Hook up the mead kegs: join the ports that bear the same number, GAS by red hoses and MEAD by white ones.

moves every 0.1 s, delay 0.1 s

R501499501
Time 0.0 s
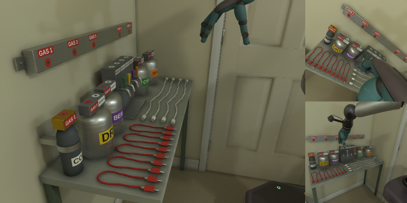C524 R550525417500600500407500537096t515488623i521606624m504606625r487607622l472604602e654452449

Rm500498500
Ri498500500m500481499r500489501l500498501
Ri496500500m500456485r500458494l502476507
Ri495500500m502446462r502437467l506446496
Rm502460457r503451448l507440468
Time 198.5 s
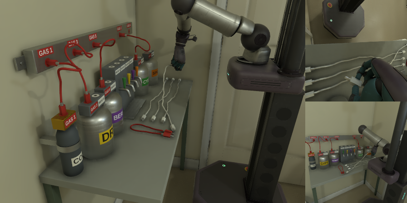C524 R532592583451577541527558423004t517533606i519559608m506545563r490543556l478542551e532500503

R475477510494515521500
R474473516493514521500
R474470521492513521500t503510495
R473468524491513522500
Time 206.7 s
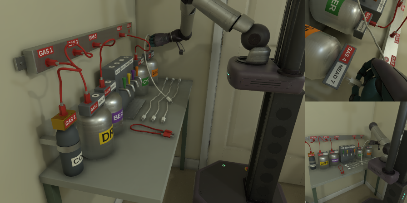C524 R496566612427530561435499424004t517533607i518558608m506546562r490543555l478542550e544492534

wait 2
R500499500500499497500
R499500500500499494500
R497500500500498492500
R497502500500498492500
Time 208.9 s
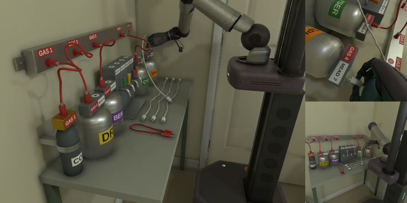C524 R495567612429538559437505422003t517534606i518559608m506546562r490543556l478542551e543492533

R501496500t504520488
Rt503516491i503483490r500500499l500500499
Rt503512494i503487493m500500499r499501498
Rt503509496i502489495r499501499
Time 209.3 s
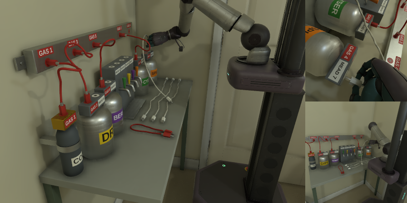C524 R495566612429538560437505422003t517534606i519559608m506546562r490543555l478542550e543492533

Rt502510495
Rm500500501r500500501
hold
hold
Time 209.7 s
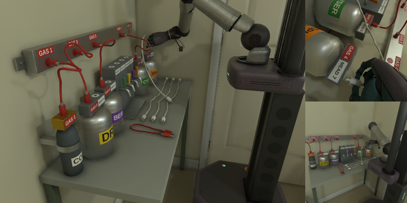C524 R495566612429537559438505422004t517533607i520558608m506546562r490544555l478542550e543491532

hold
R501499500498501501500
R500499500496502501500
R500500500495502502500
R500501500494502502500
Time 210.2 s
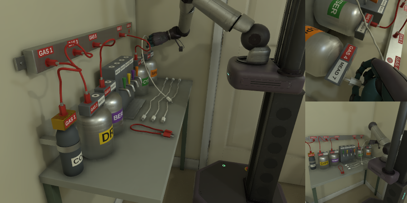C524 R495566612429538559437504422004t517533607i520558608m506546562r490544556l478542550e543491533

R500503500
R500504500497501501500
R501504500
R501504500
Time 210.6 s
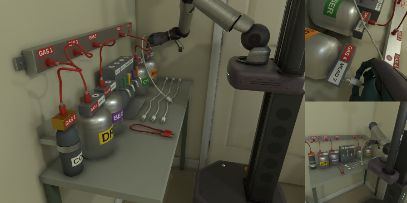C524 R495567612429540559436499423004t516533606i520558608m506546562r490544556l478542550e544492534

Rt505513493i501487492l501500501
Rt505515492i501485491
Rt506517490i503483490
R501503499t506519489i504482489
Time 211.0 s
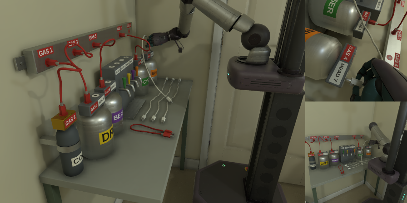C524 R495567613430540559435498424003t516534606i518558607m506546562r490544556l478542551e544492534

Rt506521487i504480487
Rt506522487
hold
R501500499i504480487
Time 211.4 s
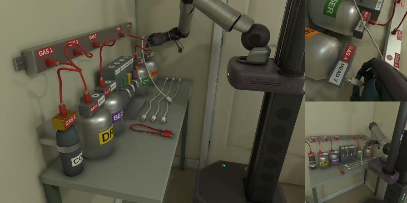C524 R495567613429540559435498424003t516534606i519558607m506546562r490544556l478542551e544492534

R502498499
R502496499
R501494499
hold
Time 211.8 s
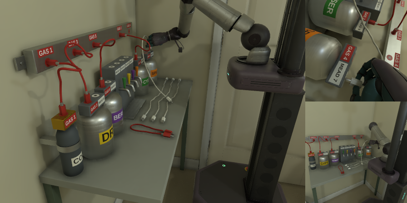C524 R495567612430540559435498424003t516534606i518558607m506546562r490544556l478542551e544492534

Rt505518489i504483490
Rt505514492i503487493m500500499r500500498l500500499
Rt504510495i502490496
R501499500r500500499
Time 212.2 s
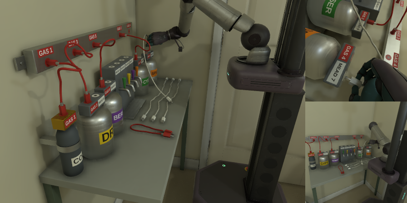C524 R495566612430540559435498424003t518533606i518558607m506546562r490544556l478542550e544491533

Rt501511495i502490495l500500501
hold
hold
R501500500
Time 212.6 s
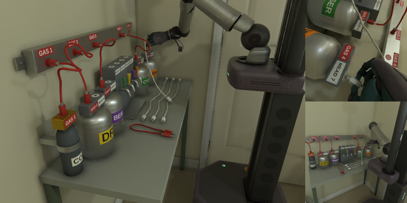C524 R495566612430540559435498424004t519533607i518558608m506546562r490544555l477542550e544491533

hold
R502501500
R502502499t501511494m500500501r500500501
R502503499
R501504499
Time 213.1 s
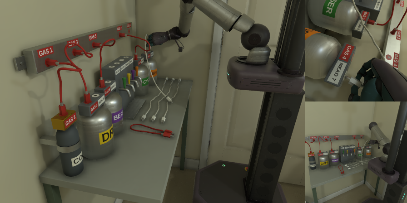C524 R495566612430540559435498424004t519533607i518558608m506546562r490544555l477542551e544491534

R501504500
R501506500
R501506500t502513493i503487493l501500500
Rt502515492i503485491
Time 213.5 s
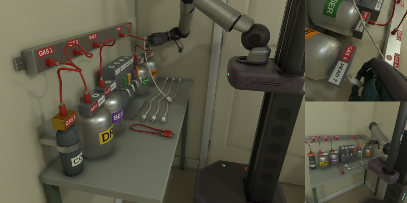C524 R495567612429539559436498424004t518533606i519559608m506546562r490544556l477542551e544492534

R502506500t502517491i501483489
Rt503519490i499481487
Rt505521488i503480486
Rt505522487i504479486
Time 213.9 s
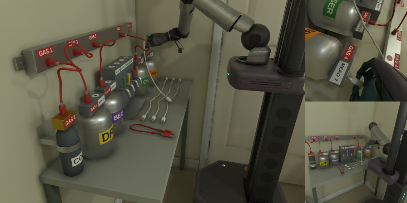C524 R494567612429540558436498424003t517534606i519558607m506546562r490544556l478542551e544492534

hold
hold
hold
hold
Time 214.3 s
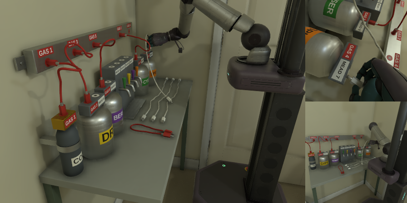C524 R495567612429540559436498424003t518534606i518558607m506546562r490544556l478542551e544492534

hold
hold
hold
hold
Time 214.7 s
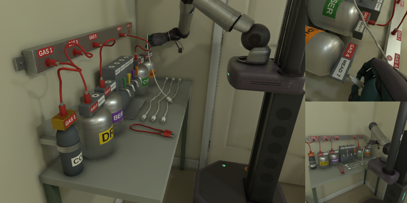C524 R494567612429540558436498424003t519534606i518558607m506546562r490544556l478542551e544492534

hold
hold
hold
hold
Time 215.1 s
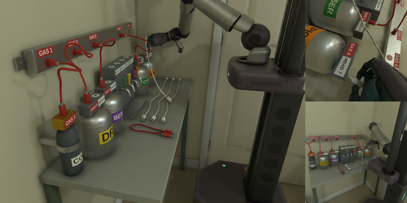C524 R495567612429540559435498424003t518534606i518558607m506546562r490544556l478542551e544492534

hold
hold
hold
hold
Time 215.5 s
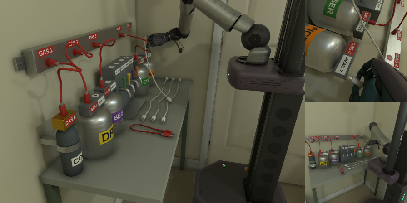C524 R495567612429540559435498424003t517534606i518558607m506546562r490544556l478542551e544492534

hold
hold
hold
hold
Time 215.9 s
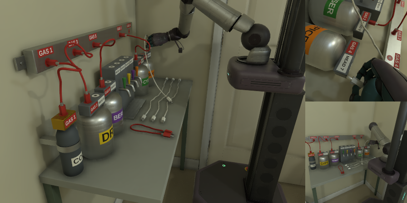C524 R495567612429540559436498424003t517534606i518558607m506546562r490544556l478542551e544492534

hold
hold
R501497499t503518490i504482489r500500499
R501494499t502513493i503486492m500500499l500500499
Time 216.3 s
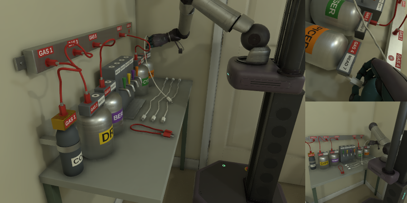C524 R495569613430540559435498424003t518534606i518558607m506546562r490544556l478542551e543493535

R501492499t501509495i502489495
R501492500
hold
hold
